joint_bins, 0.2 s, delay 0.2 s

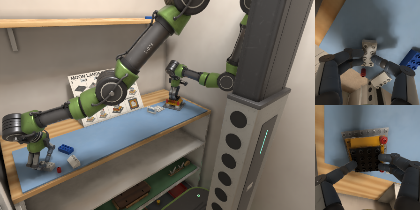R joints -16 2 95 -39 -89 -102, 492 -175 72, -1 0 -100, -44 90 0, 44, tips 0 -31 129, 12 30 131, -12 30 131. L joints 63 34 41 36 -93 62, 379 673 31, 0 0 -100, 64 -77 0, 14, tips 0 16 131, 12 -16 131, -12 -15 131. Torso joints 725. Base. Camera -396 727 626, 69 -58 -44, -63 -77 3

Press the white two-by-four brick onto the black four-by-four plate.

129 128 124 130 131 130 58 128 128 128 128 128 128 128 128 128 128 128 129 128 128 128 0 128 126 127 128 129 127 128 129 127 128 128 128 128
